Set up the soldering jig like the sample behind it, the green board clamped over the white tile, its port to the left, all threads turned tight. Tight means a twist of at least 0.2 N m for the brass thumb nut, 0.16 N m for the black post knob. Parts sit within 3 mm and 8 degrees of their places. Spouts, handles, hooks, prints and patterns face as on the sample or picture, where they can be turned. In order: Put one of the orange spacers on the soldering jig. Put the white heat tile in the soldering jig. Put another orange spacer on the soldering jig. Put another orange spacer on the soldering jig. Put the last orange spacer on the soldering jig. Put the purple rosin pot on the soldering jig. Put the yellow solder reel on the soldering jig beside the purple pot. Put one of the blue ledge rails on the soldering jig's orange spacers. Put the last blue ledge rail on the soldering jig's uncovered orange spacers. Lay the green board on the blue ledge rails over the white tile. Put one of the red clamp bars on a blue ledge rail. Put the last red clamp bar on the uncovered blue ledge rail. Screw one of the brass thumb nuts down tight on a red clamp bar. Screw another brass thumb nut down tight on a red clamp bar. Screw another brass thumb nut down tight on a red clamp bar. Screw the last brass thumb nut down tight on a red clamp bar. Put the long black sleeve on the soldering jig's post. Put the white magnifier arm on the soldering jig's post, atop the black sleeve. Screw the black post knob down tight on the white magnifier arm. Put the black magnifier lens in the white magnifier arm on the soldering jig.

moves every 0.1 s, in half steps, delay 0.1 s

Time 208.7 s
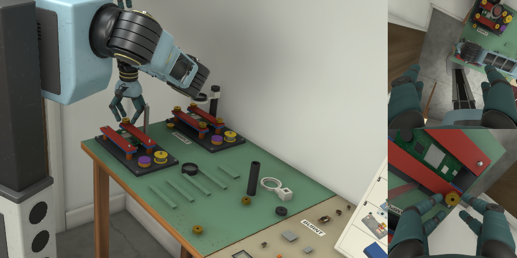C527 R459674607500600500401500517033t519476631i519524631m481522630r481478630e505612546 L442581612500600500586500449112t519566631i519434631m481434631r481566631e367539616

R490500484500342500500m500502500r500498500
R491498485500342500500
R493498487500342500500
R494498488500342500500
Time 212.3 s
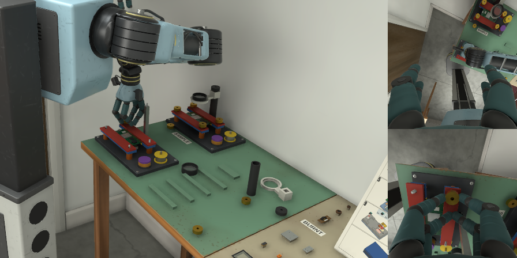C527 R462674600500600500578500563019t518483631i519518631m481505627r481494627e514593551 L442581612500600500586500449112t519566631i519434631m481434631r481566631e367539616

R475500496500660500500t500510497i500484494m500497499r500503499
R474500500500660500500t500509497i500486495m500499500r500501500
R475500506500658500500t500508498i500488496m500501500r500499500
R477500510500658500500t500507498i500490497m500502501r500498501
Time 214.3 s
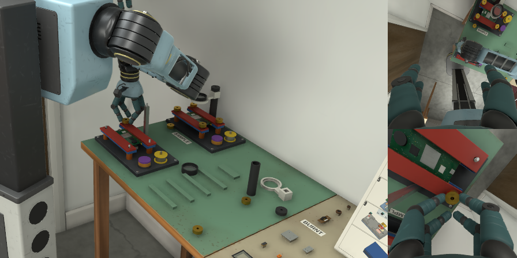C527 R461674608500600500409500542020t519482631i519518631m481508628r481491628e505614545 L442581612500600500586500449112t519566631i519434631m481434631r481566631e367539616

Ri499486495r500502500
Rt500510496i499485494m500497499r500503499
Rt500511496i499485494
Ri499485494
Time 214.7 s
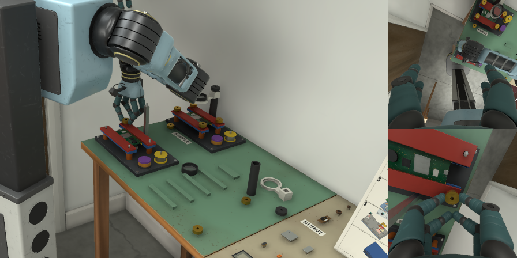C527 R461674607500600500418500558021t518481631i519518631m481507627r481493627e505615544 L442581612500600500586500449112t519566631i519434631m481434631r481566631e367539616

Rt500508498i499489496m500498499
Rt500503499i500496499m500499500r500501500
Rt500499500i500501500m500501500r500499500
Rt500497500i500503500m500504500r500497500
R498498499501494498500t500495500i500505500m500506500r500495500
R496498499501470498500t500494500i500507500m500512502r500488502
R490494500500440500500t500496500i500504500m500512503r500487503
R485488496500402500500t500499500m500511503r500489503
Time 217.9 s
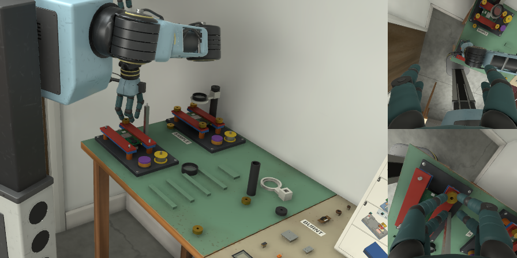C527 R462670603500600500525500597016t518484631i519516631m481516631r481484631e513591552 L442581612500600500586500449112t519566631i519434631m481434631r481566631e367539616

R507500513500384500500
R504506508500422500500
R502510504
R500512500
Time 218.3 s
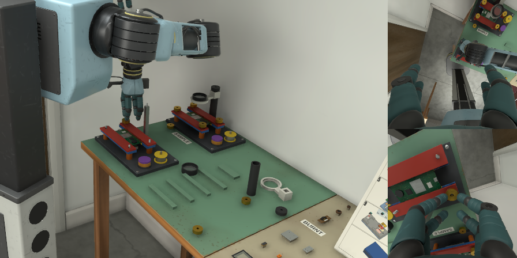C527 R463671605500600500466500594016t518484631i519516631m481516631r481484631e513589553 L442581612500600500586500449112t519566631i519434631m481434631r481566631e367539616

R498510499t500505500i500495500m500496500r500505500
R500508497
Ri500499500m500496500
Rt500506499i500500499m500496500r500505500
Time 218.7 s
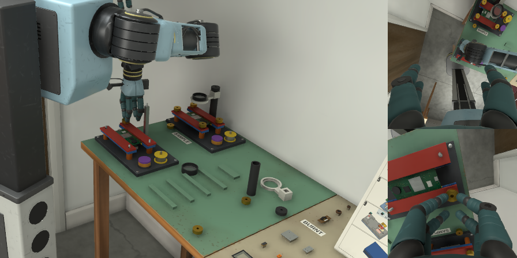C527 R463672605500600500462500592013t518486631i519515632m481513631r481487631e512590553 L442581612500600500586500449112t519566631i519434631m481434631r481566631e367539616

R500506497500506500500m500496500r500505500
R501506496500532500500m500496500
R502506491500562500500t500506500m500496500r500505500
R500506484501600498500i500499500m500496500r500504500
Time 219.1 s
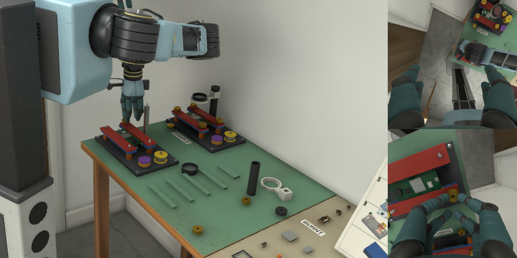C527 R463672605500600499469500595013t518487631i519517631m481509631r481492631e512590553 L442581611500600500586500449112t519566631i519434631m481434631r481566631e367539616

R498506480501630498500m500496500
R495506478501650498500t500508499m500496500
R489508479501658498500t501509496i500490496m500491495r500510495
R486508482501662498500t501521489i500472486m500474484r500527483
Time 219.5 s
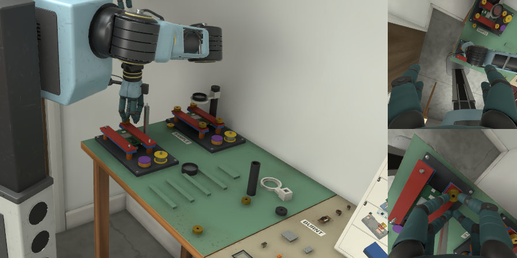C527 R463672601499600500535501594011t518490632i519517631m481507632r481493632e514591551 L442581611500600500586500449112t519566631i519434631m481434631r481566631e367539616

R484508485501662498500t501529480i500459472m500461468r500540467
R480508490500662500500t500532478i500458468m500459464r500542463
R478508493500662500500i500458469m500460465
R477508500500664500500r500540464
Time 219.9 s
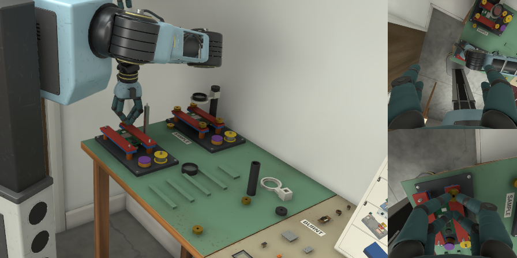C527 R460672599500600500594500534007t519491631i519514630m481505630r481496631e515594550 L442581611500600500586500449112t519566631i519434631m481434631r481566631e367539616

R478508503498664499500
R478508508499664502500
R480508512499662502500
R485508516499662502500
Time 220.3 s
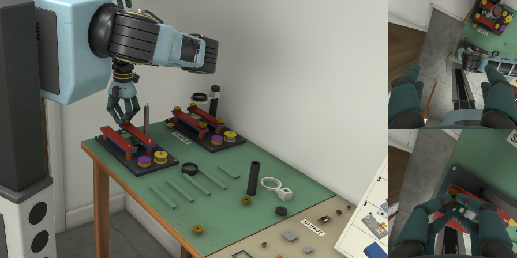C527 R456672600500600500586500450007t519491631i519514630m481505630r481496630e512598550 L442581612500600500586500449112t519566631i519434631m481434631r481566631e367539616

R488508519499662502500
R494508521499662502500
R498508522500662500500
R504508521502662501500
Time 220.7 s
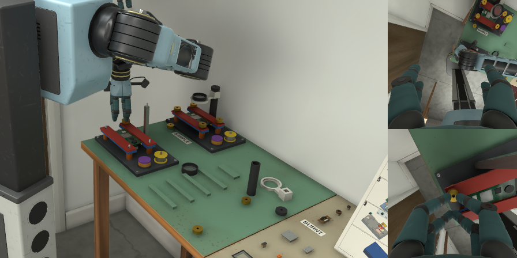C527 R454672603500600500517500401007t519491631i519514630m481505630r481496630e508603551 L442581612500600500586500449112t519566631i519434631m481434631r481566631e367539616

R508508519502662501500
R512508517502662501500
R516508515502662501500
R520508510502662501500
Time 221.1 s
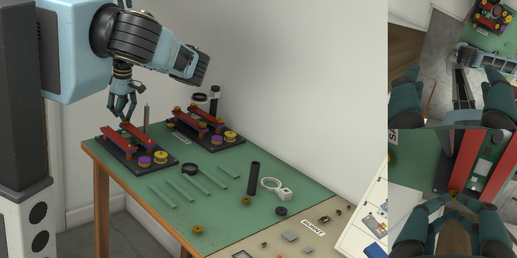C527 R456672607500600500436500423007t519491631i519514630m481505630r481496630e506606550 L442581612500600500586500449112t519566631i519434631m481434631r481566631e367539616

R521508506502660501500
R519508502502644501500e493536479
R516508500502622501500e495532481
R508508499502582501500
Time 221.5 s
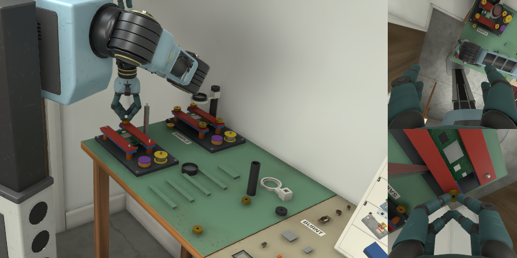C527 R459672608500600500400500494007t518491631i519514630m481505630r481496630e505610548 L442581611500600500586500449112t519566631i519434631m481434631r481566631e367539616

hold
hold
hold
hold
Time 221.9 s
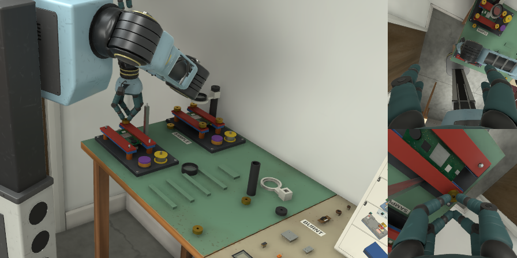C527 R460672608500600499402500519007t517490631i519514630m481505630r481496630e505613546 L442581611500600500586500449112t519566631i519434631m481434631r481566631e367539616

hold
Rt502531479i500458469r500540465
Rt501523486i500467479m500470477r500530477
Rt501505496i500487494m500493494r500506494
Rt501492499i500504500m500512500r500487500
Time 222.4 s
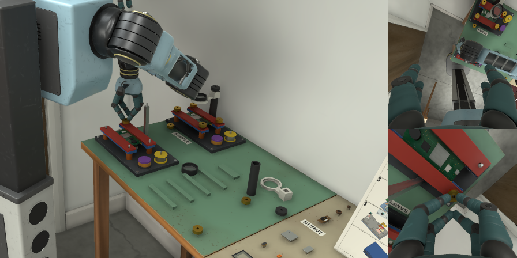C527 R460672608500600499402500520008t517490631i519514630m481505630r481496631e505613546 L442581611500600500586500449112t519566631i519434631m481434631r481566631e367539616

Rt501490500i500507501m500514501r500485501
Rt501490501i500509502
R501504498501504498500t501490502i500511503r500492501
Rt501490502i500505501
